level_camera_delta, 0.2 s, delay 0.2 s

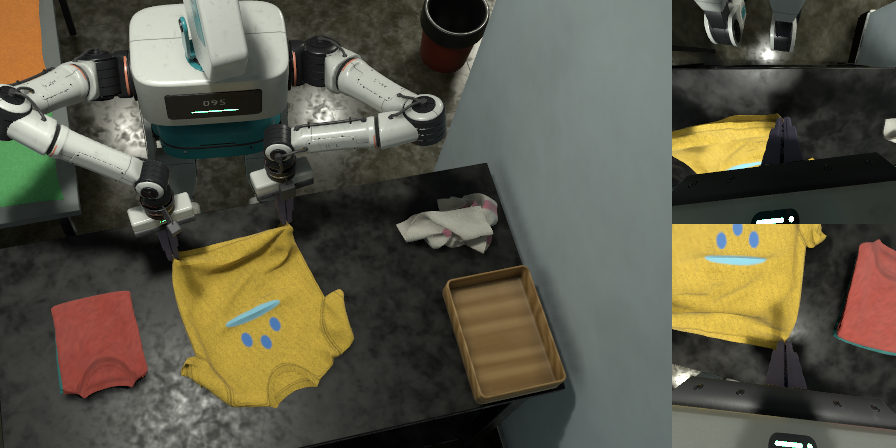R -231 1801 768, 7 98 -18, -93 0 -36, 2. L 18 1802 866, 8 98 -18, 93 -1 37, 2. Base. Camera 1882, 7 90 43, 100 -7 0

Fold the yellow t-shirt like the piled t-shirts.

R489531529509500503498 L489530529508500504498 B500500500
